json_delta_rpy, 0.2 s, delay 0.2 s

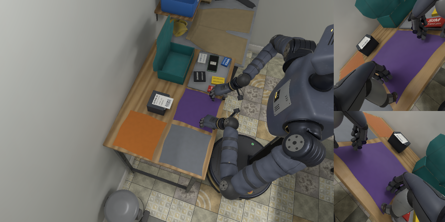R 333 -192 32, 0 0 -100, 98 18 0, 35, tips 15 22 124, 21 72 125, 4 72 125, -12 73 122, -28 75 109. L 358 1 33, 0 0 -100, -90 43 0, 35, tips 15 -22 125, 21 -72 125, 4 -72 125, -12 -73 122, -28 -75 109. Base. Camera 462 558 1217, 12 -44 -89, -97 -24 -1

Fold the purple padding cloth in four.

{"right": {"position": {"x": -0.1, "y": 0.5, "z": -4.8}, "grip": 0.37}, "left": {"position": {"x": 0.1, "y": 0.1, "z": -4.8}}}
